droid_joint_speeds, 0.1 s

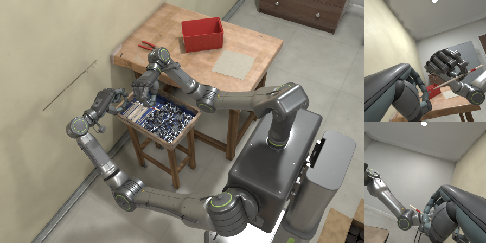R joints 55 11 92 103 -90 -21, 574 17 550, -36 67 -65, 2 71 71, 0, tips 21 48 128, 22 64 130, 8 53 75, -12 51 67, -26 50 61. L joints 59 15 73 99 -85 -29, 693 12 523, -26 -72 -65, -22 70 -68, 0, tips 23 -47 128, 22 -62 130, 8 -52 79, -11 -49 71, -25 -48 64. Torso joints 641. Camera -52 648 1601, 36 -49 -80, -85 -53 -6

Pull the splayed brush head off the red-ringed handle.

[0.00, 0.00, 0.00, 0.00, 0.00, 0.00, 1.00, 0.000, 0.000, 0.000, 0.000, 0.000, 0.000, 0.000, 0.000, 0.000, 0.000, 0.000, 0.000, 0.000, 0.000, 0.000, 0.09, 0.00, -0.27, 0.02, -0.03, -0.17, 1.00, 0.003, -0.010, -0.005, 0.000, 0.011, -0.011, 0.000, 0.000, 0.000, 0.000, 0.000, 0.000, 0.000, 0.000, 0.000, 0.000]
